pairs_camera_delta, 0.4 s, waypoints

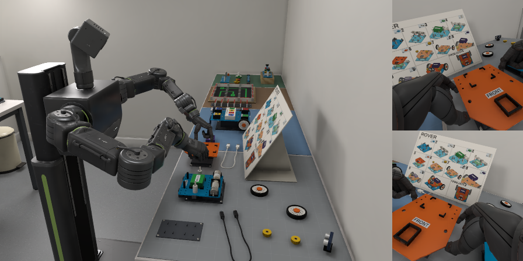R 11 104 1275, 11 66 75, 99 2 -16, 29, tips 12 11 105, 12 68 106, 5 37 62, -8 34 56, -18 33 50. L 34 51 1401, -3 100 -8, -99 -2 16, 29, tips 11 -11 104, 12 -68 105, 5 -36 62, -8 -34 56, -18 -32 50. Base. Camera 645, -1 -92 -38

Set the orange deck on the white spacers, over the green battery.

R: position x=-1 y=-7 z=-73 rotation rx=+0.1 ry=-0.1 rz=+0.0 thumb thumb_x=+3 thumb_y=+0 thumb_z=+0 index index_x=+1 index_y=+0 index_z=+0 ring ring_x=+0 ring_y=+0 ring_z=+0 little little_x=+0 little_y=+0 little_z=-1 | L: position x=-2 y=-5 z=-75 rotation rx=+0.0 ry=+0.1 rz=+0.1 grip=-1 thumb thumb_x=+1 thumb_y=+0 thumb_z=+1 index index_x=+1 index_y=+0 index_z=+0 middle middle_x=+0 middle_y=+0 middle_z=+0 ring ring_x=+0 ring_y=+0 ring_z=+0 little little_x=+1 little_y=+0 little_z=+0
